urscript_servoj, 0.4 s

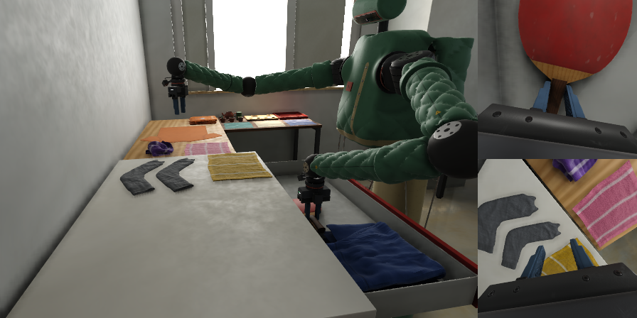R joints 77 37 -64 81 76 -105 68, 919 -251 1067, 0 0 -100, -46 -89 0, 49. L joints 66 64 -110 135 50 -71 -9, 425 259 719, 0 0 -100, -100 -1 0, 27. Torso joints 692. Base. Camera 841 1187 1285, -14 -94 -32, -99 15 -2
servoj([1.3474, 0.6388, -1.1237, 1.4160, 1.3346, -1.8396, 1.1868]) # right
rq_move(140) # right
servoj([1.1509, 1.1093, -1.9199, 2.3628, 0.8794, -1.2309, -0.1494]) # left
rq_move(192) # left
set_torso([0.692])
set_base([0.000, 0.000, 0.0000])

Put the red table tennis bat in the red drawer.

servoj([1.1515, 1.1092, -1.9193, 2.3630, 0.8820, -1.2306, -0.1502]) # left
rq_move(145) # left
set_base([0.000, 0.000, -0.0003])
